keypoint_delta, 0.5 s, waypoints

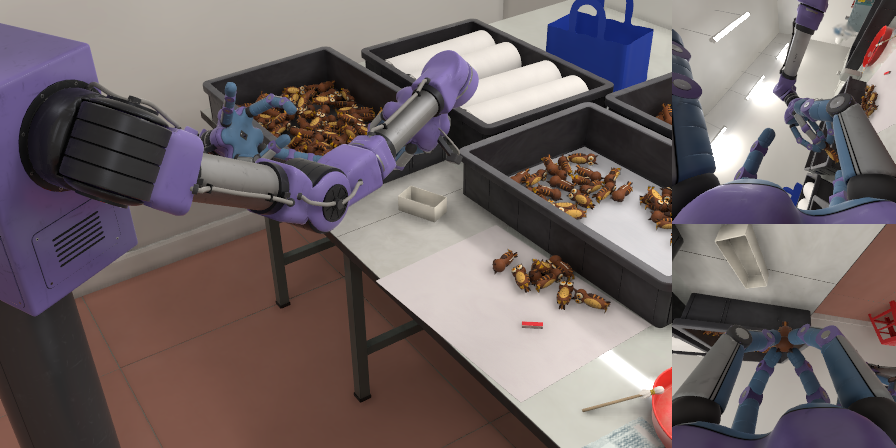R 55 854 1540, -39 78 49, -91 -41 -7, 22, tips 0 -20 179, 21 1 179, 0 21 178, -20 1 179. L -155 760 1497, 83 -38 -41, -19 51 -84, 47, tips 0 34 179, 145 0 159, 0 -33 179, -146 0 157. Camera 1039, -4 56 83, 100 7 0

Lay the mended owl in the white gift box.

R493528545561513487588551475t500511494i484499492m500486493r517500491 L500500500501498504499503497i500500500m500500500r500500500
